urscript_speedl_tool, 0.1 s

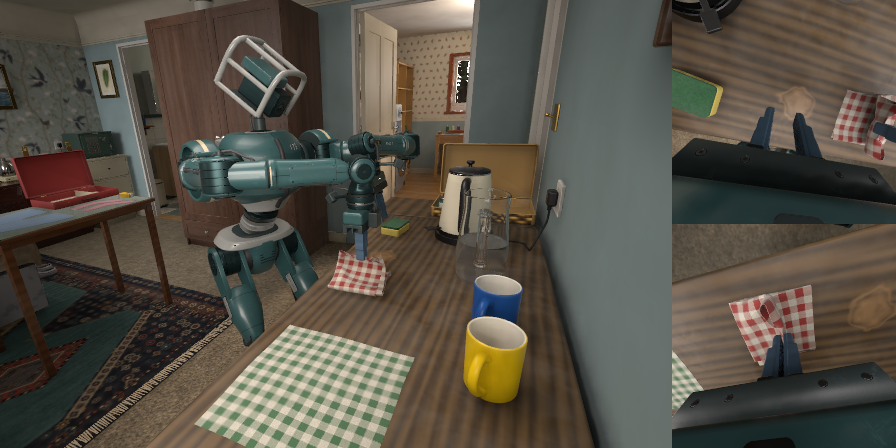R 50 345 778, 1 100 -1, 41 0 91, 3. L 119 304 950, 25 96 -11, -42 0 -91, 28. Base. Camera 413, -1 32 95, 100 4 0

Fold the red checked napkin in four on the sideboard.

speedl(in_tool([0.002, 0.060, 0.115, 0.00, 0.00, 0.00]), a=5) # right
rq_move(255) # right
speedl(in_tool([0.000, 0.000, 0.000, 0.00, 0.00, 0.00]), a=5) # left
rq_move(191) # left
set_base([0.000, 0.000, 0.00])
